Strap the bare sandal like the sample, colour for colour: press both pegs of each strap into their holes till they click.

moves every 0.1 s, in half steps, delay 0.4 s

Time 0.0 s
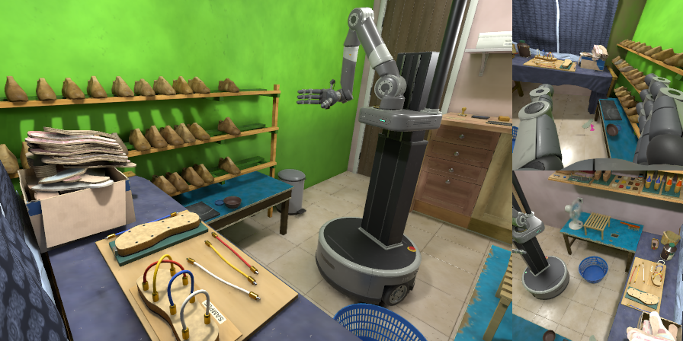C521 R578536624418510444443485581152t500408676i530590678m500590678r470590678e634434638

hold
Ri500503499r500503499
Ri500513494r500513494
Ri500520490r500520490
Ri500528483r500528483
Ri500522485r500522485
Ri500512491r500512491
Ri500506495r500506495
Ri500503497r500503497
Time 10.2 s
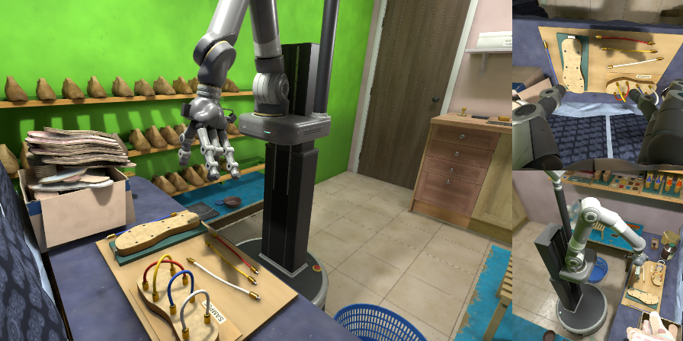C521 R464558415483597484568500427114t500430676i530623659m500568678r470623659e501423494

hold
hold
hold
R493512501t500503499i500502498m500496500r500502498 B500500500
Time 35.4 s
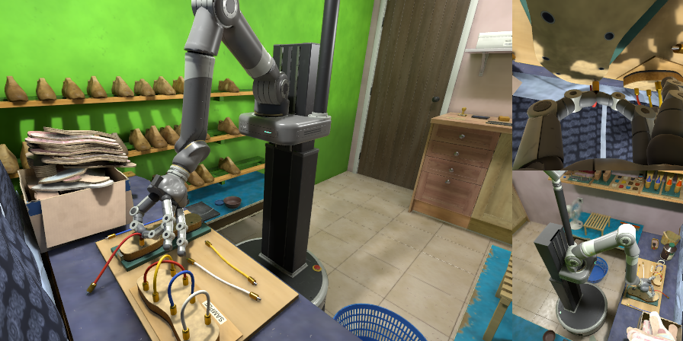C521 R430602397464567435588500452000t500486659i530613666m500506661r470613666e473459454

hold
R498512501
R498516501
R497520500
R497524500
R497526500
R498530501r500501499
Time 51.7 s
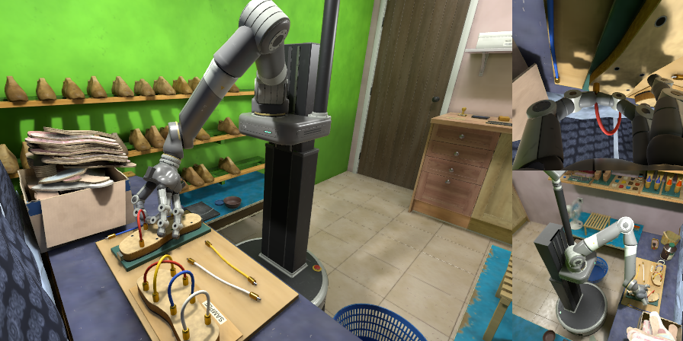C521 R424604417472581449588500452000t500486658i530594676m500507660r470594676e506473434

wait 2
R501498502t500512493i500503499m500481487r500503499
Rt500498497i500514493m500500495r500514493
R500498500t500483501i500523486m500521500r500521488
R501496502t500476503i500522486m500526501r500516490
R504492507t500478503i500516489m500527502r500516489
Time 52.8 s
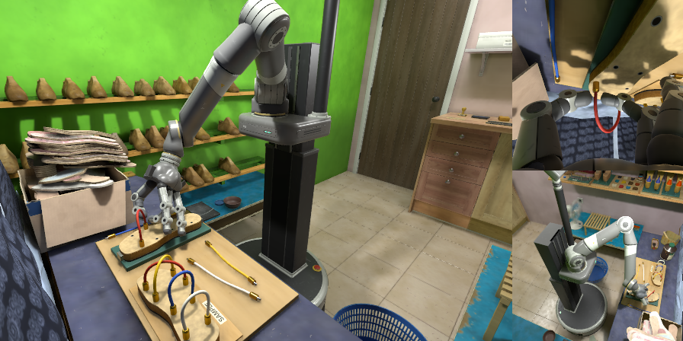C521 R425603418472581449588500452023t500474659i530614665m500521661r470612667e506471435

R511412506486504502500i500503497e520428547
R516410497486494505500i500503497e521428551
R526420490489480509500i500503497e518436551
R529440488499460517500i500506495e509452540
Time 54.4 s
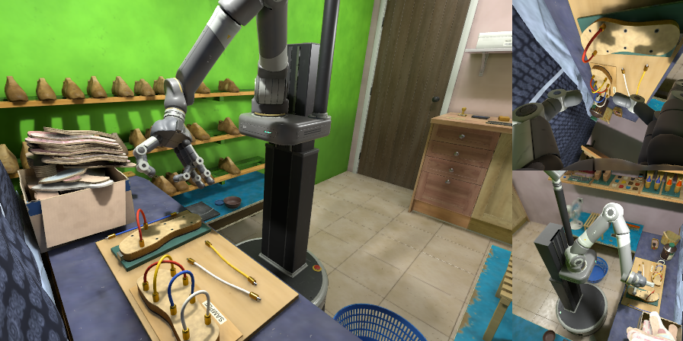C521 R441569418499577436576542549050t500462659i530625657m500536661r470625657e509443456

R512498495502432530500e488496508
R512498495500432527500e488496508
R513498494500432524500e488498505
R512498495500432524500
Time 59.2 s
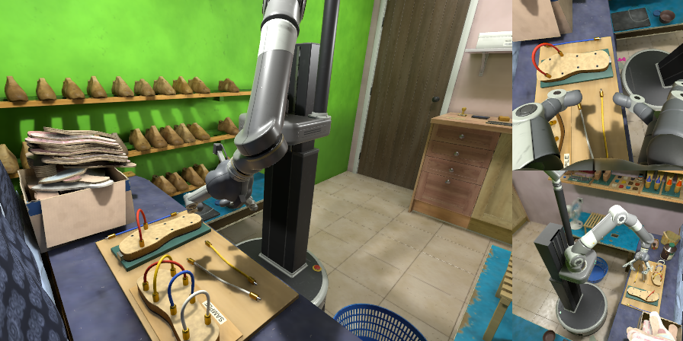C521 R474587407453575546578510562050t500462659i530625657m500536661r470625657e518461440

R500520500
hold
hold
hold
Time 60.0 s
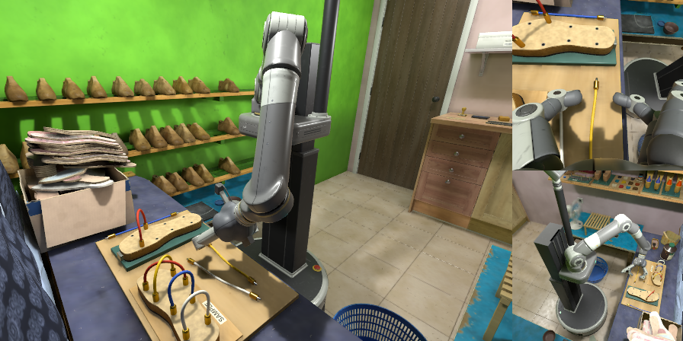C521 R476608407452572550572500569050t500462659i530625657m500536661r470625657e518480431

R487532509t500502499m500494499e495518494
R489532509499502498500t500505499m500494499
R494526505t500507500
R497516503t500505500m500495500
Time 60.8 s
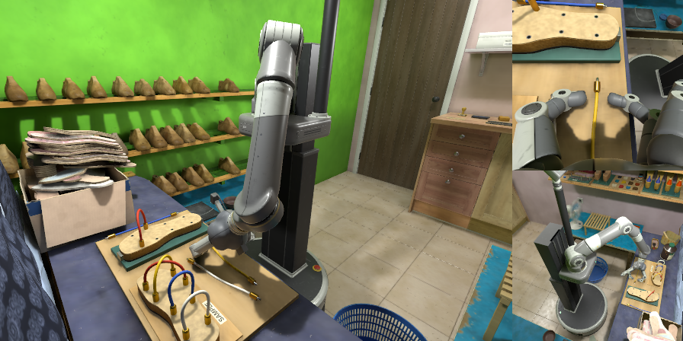C521 R473617409454573550574500567032t500471658i530625657m500526660r470625657e516484429

Rt500504499m500495500
Rt500504500m500495500
Rt500504500m500495500
Rt500504500m500495500
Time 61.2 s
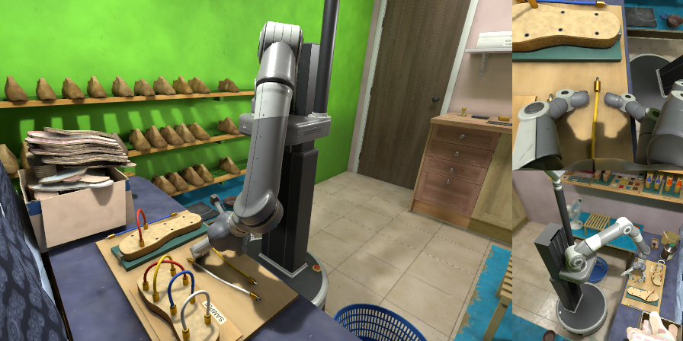C521 R473618409454574550574500567023t500474658i530625657m500520660r470625657e516485429

Rt500504500m500495500
Rt500505500m500495500
Rt500505500m500495500
Rt500505499m500496500
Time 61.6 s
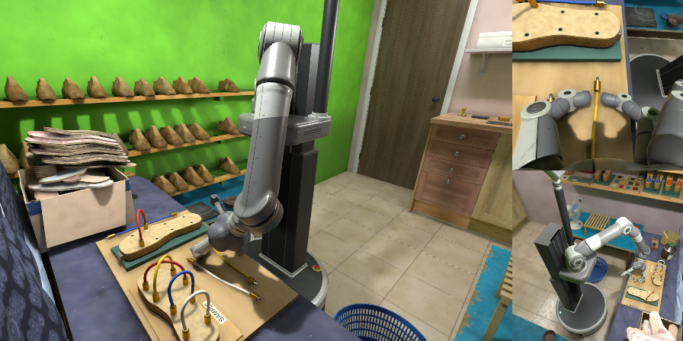C521 R473618409454574550574500567013t500478658i530625657m500514660r470625657e516485429

Rt500505499m500495500
Rt500505499m500495500
R501498502t500505500
R502486499t500505499
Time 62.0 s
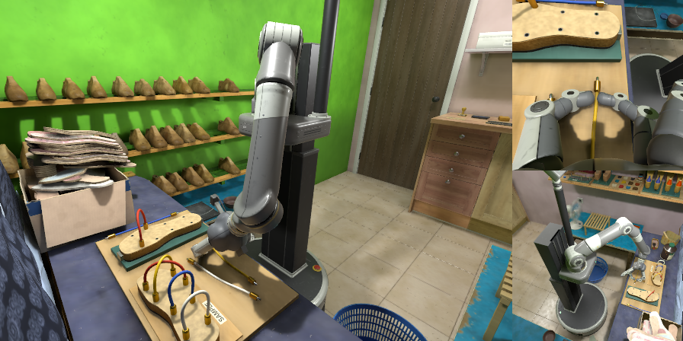C521 R473618409454574550574500567002t500483658i530625657m500509660r470625657e516485429

R503470497t500505496i500498501m500491494r500498502
R505456496t500510493i500495504m500482488r500495505
R505452496t500515490i500492507m500476483r500493506
R503456497500500500500i500493506r500492507
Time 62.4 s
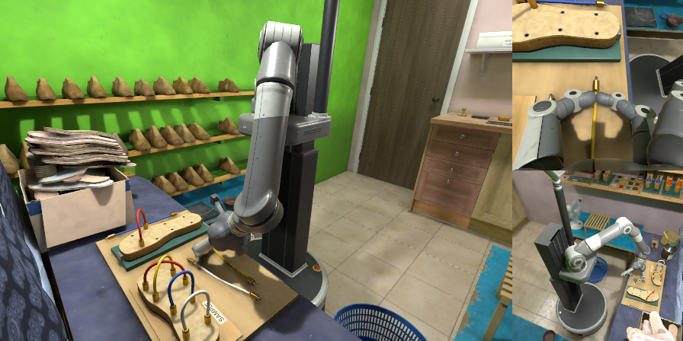C521 R473617409454574550574500567000t500486659i530625657m500507662r470625657e516485429

R503464497i500494504r500492506
R502480499i500494504r500492506
Ri500495503r500493505
R500500500i500493504
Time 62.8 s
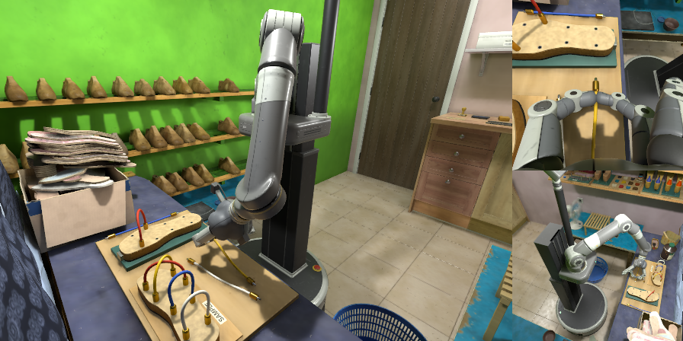C521 R474608408455574550574500567000t500486659i530616665m500506661r470619662e516479431

Ri500493504
Ri500493504r500501499
Ri500494503
Ri500495503
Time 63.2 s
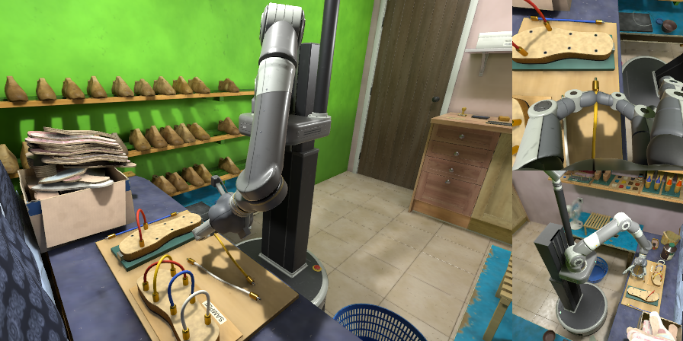C521 R475604408455574550574500567000t500487659i530609669m500506662r470607671e517475433

Ri500496502
R500498500i500496501
R503492497i500498500
R505484493i500498501
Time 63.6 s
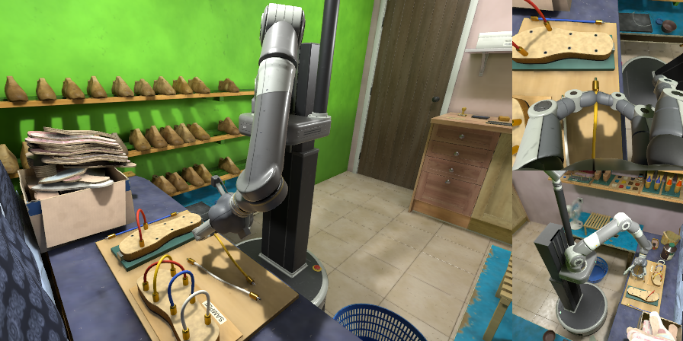C521 R475604408454574550574500567000t500487659i530601674m500506662r470604673e517475433

R511472488i500498501
R515458484
R520444477
R524432473
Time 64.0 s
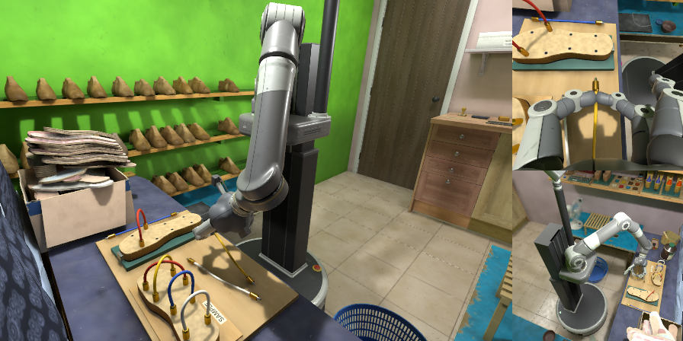C521 R475603407454574550574500567000t500487659i530596675m500506662r470603673e517475433

R526418472
R526408475
R521402476
R513402481
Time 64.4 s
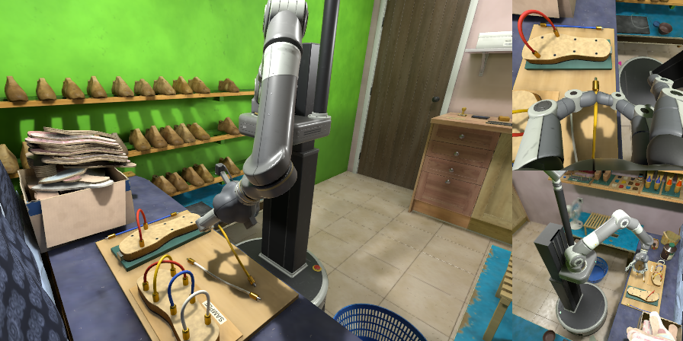C521 R479593403454574550574500568000t500487659i530594676m500506662r470603673e518470435

R498402486
R485404489497502503500e505462527
R468412491491506505500e501462528
R457422493487510509500
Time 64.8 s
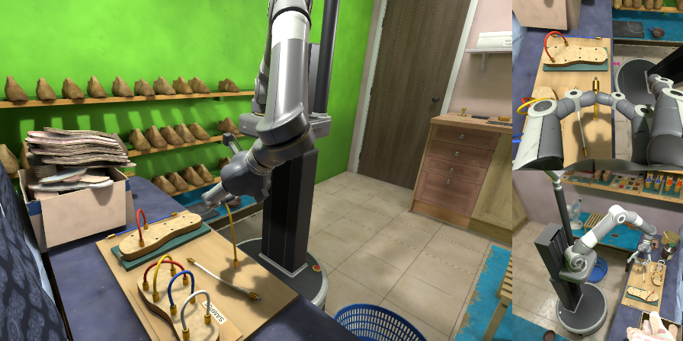C521 R484572397455574549574500568000t500487659i530594676m500506662r470603673e521461440

R442436492479516513500
R434448491471520515500
R430462493461524519500
R427474492453530520500
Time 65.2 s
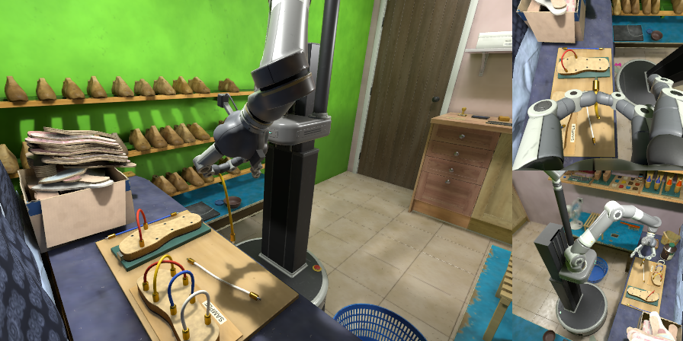C521 R480552395454575547575505565000t500487659i530594676m500506662r470603673e521452447

R427482490448532519500
R430490490446534518500
R431494491445536516500
R433498490442534513500
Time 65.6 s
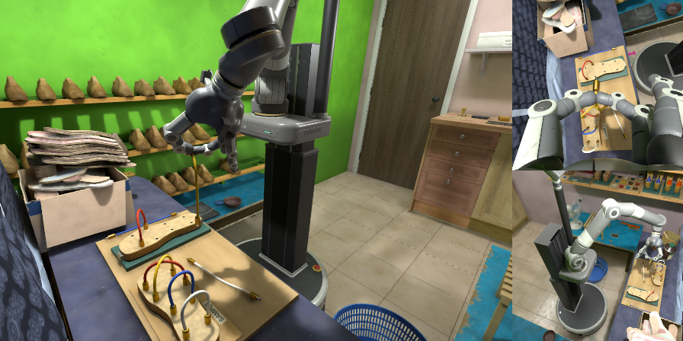C521 R465542392451580535583530547000t500487659i530594676m500506662r470603673e518444454

R434500491441534512500
R434502491441536509500
R434506491441536506500
R433512490442534503500
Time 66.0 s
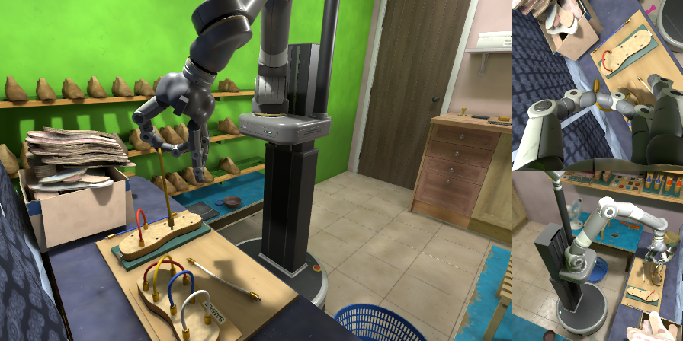C521 R449540390448584515585552506000t500487659i530594676m500506662r470603673e514438462

R433518490441532499500
R431524491442532498500
R431534491445530495500e503516476
R433546490449524497500e507530459
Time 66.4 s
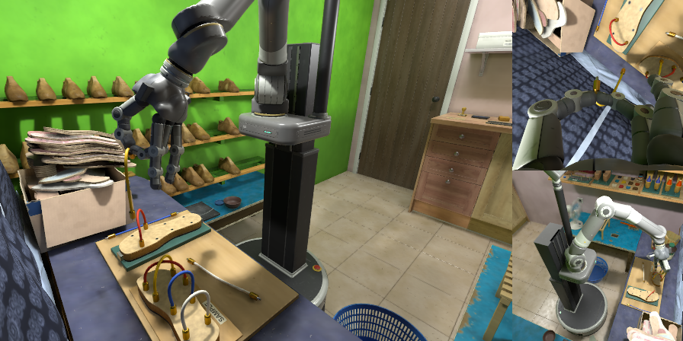C521 R434541387443582493577550460000t500487659i530594676m500506662r470603673e512434467

R440558492458520497500e507544444
R447570494466516495500
R455580494476512497500
R463586495483508499500
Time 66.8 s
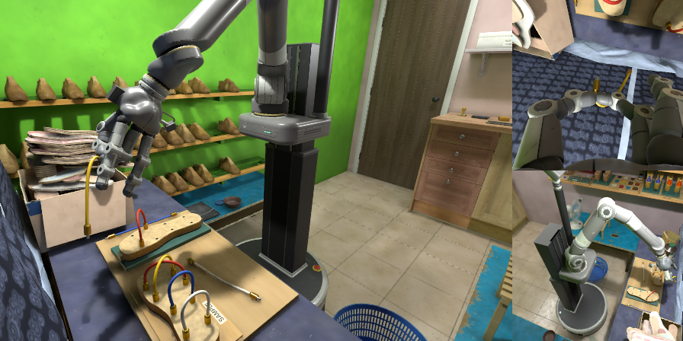C521 R419547384441576473563523426000t500487659i530594676m500506662r470603673e510435466

R476588497
R486586499496500501500
R495580504
R504568510
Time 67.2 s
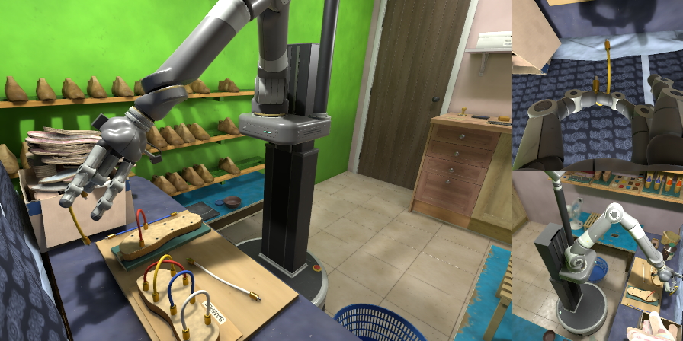C521 R407562383440571464554503416000t500487659i530594676m500506662r470603673e511447452

R510554518
R512544526
R516536536
R521530543
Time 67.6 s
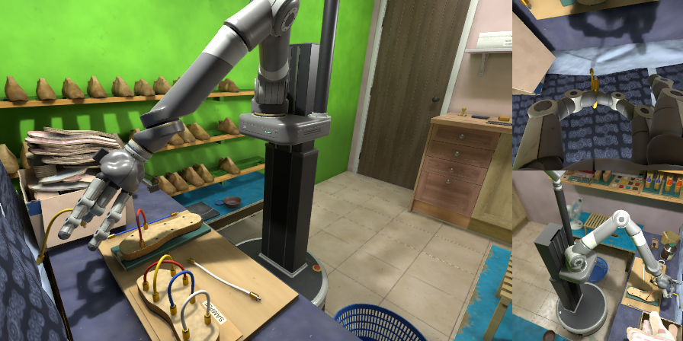C521 R405580383439570462553500415000t500487659i530594676m500506662r470603673e512462440

R522522550
R525518553
R526520554
R524520551
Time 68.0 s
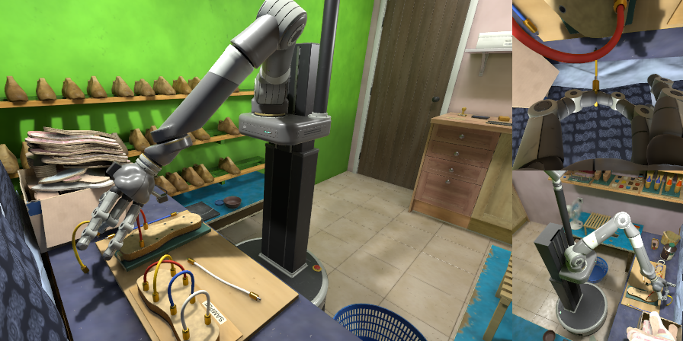C521 R408590389439570462553500415000t500487659i530594676m500506662r470603673e516470435

R521516543
R516514534
R512514526
R509512519
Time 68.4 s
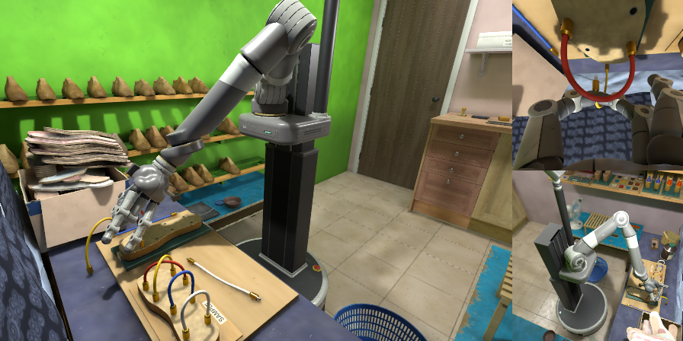C521 R413594401439570462553500415000t500487659i530594676m500506662r470603673e522473434

R505508512
R502504506
hold
hold
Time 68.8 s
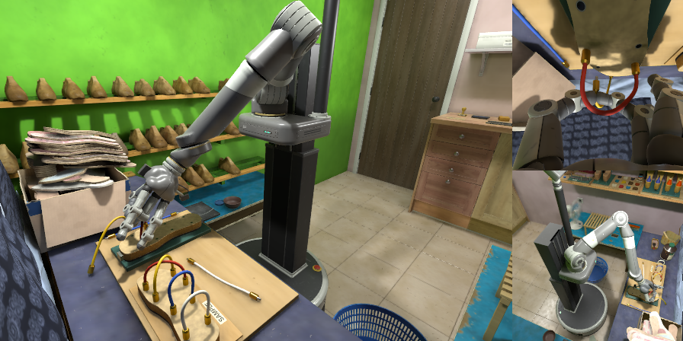C521 R417597408439570462553500415000t500487659i530594676m500506662r470603673e525476433

R500500500
hold
hold
R502502499
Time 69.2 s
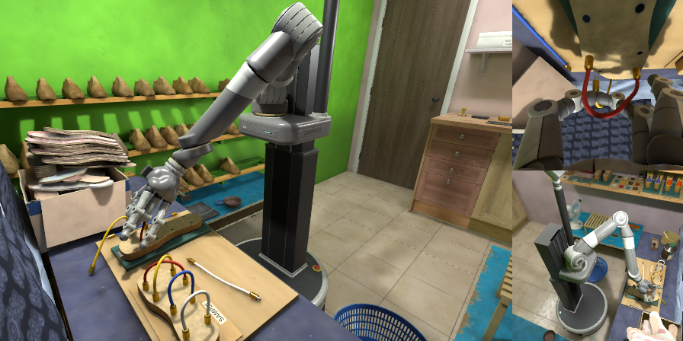C521 R417598409439570462553500415000t500487659i530594676m500506662r470603673e526476433

R502504496
R503508495
R503510495
R502512496
R502512499
R503510500
R504508502
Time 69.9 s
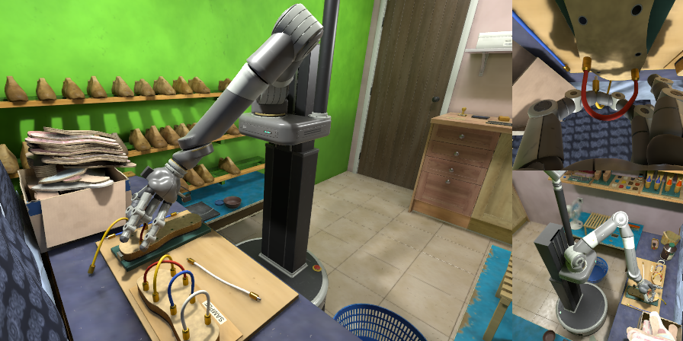C521 R418599408439570462553500415000t500487659i530594676m500506662r470603673e526477432

R503510503
R500510503
hold
R501508502
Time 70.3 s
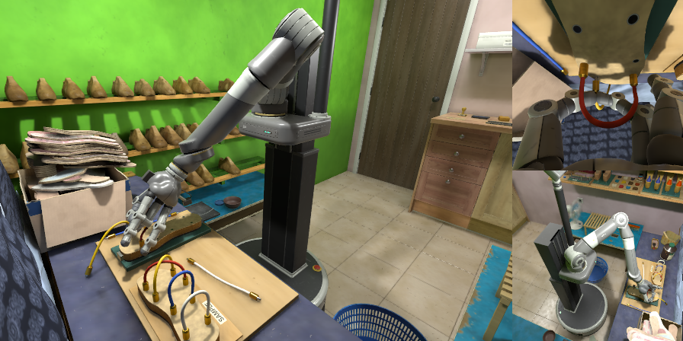C521 R418601407439569462553500415000t500487659i530594676m500506662r470603673e527480431

hold
hold
hold
hold
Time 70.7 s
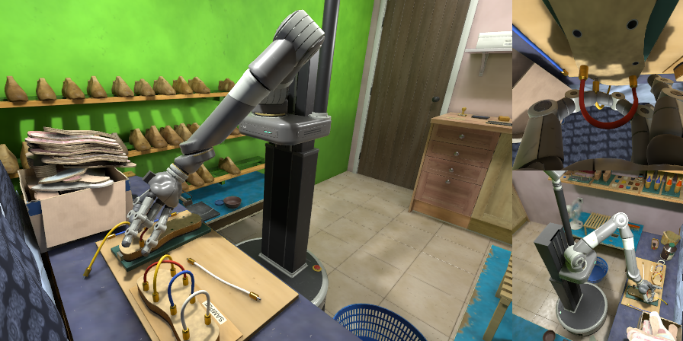C521 R419602408439569461553500415000t500487659i530594676m500506662r470603673e527480431

R498512501
R498518501
R499520498
R499524498
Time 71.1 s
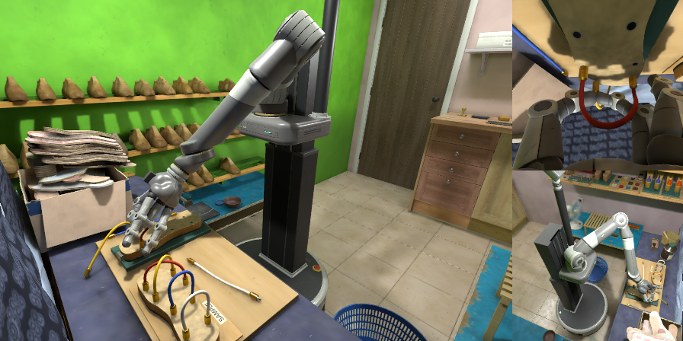C521 R419602408439569461553500415000t500487659i530594676m500506662r470603673e527481431

R500526500
R500528500
R500530497
hold
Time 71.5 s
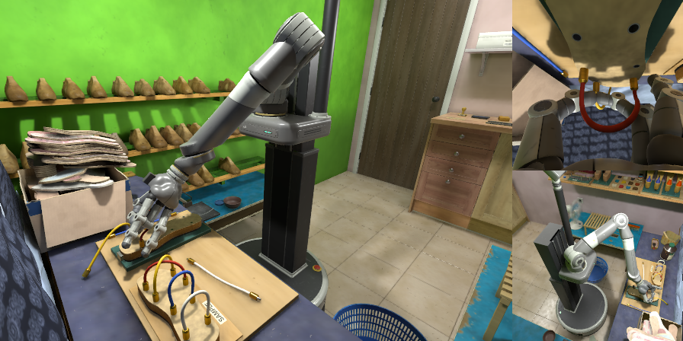C521 R418603408439569461553500415000t500487659i530594676m500506661r470603673e527482431

R499516498
R499506498
R500498500
R501494502
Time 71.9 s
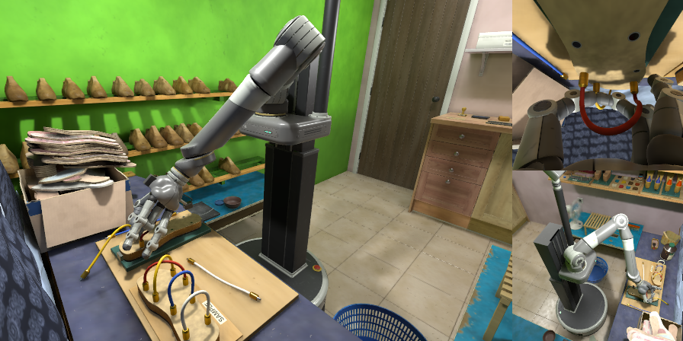C521 R419604408439569461553500415000t500486658i530594676m500506660r470603674e527484430

R501496502
hold
hold
hold
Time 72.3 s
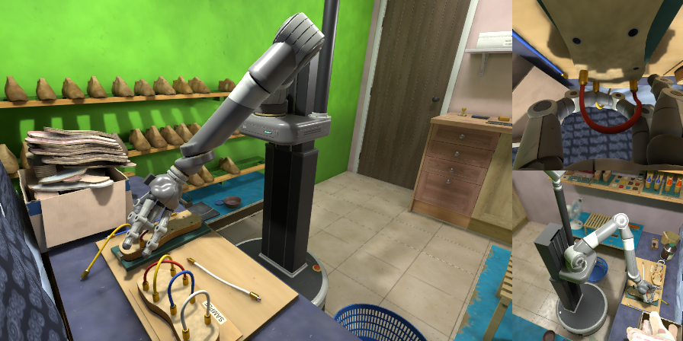C521 R419603408439569462553500415000t500486659i530594676m500506661r470603673e527482431

hold
R501498502t500512492i500503499m500481486r500504498
Rt500498497i500515492m500499494r500513491
R501496502t500482501i500521488m500521500r500519486
Rt500477500i500517490m500529500r500514489
R507492505t500478502i500516489m500532502
R512486508t500487500i500512490r500506494
